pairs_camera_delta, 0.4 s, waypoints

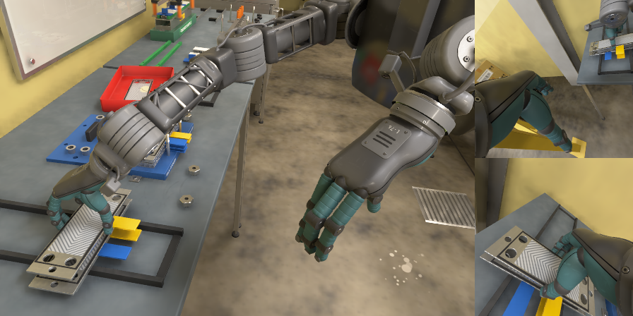R -276 121 651, -6 82 57, -99 -14 9, 70, tips 15 5 125, 24 90 125, 6 90 125, -10 42 56. L 129 76 443, -5 83 56, 85 -26 46, 96, tips 15 12 123, 21 -106 124, 4 -106 125, -12 -107 122. Base. Camera 533, 5 -83 -56

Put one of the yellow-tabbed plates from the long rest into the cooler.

R: position x=+6 y=-54 z=-11 grip=-14 thumb thumb_x=+1 thumb_y=+25 thumb_z=-2 index index_x=-1 index_y=-14 index_z=+0 middle middle_x=+0 middle_y=-13 middle_z=-1 ring ring_x=+0 ring_y=-1 ring_z=+0 | L: position x=+0 y=+0 z=+0
